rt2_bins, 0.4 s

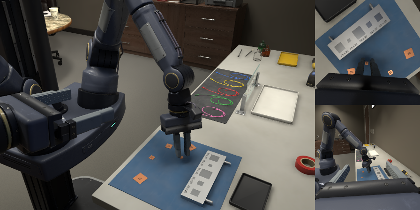R 372 -300 1118, 29 94 -16, 96 -29 5, 110. L 471 -19 831, 17 -19 -97, -74 -67 0, 17. Camera 644 -608 1344, -35 79 -50, 91 40 1

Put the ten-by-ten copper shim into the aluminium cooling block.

0 128 128 128 128 128 128 0 127 130 118 128 128 128 223
